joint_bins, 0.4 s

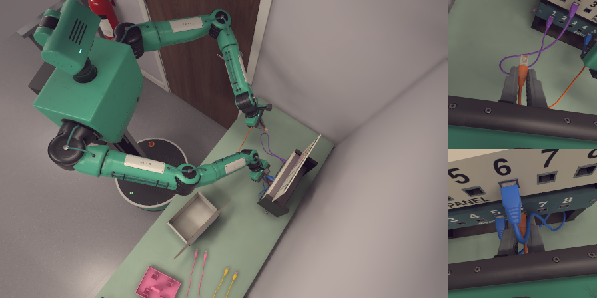R joints 71 -4 -115 42 42 -55 -81, 806 -22 103, 65 -24 -72, -35 -94 0, 13. L joints 81 42 -101 98 49 -55 -115, 699 203 246, 55 -7 -83, -12 -99 0, 12. Torso joints 839. Base. Camera 616 -400 1396, -6 35 -93, 96 27 4

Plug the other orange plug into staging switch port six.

129 130 127 136 125 124 133 0 128 129 128 130 127 127 129 0 128 128 128 128
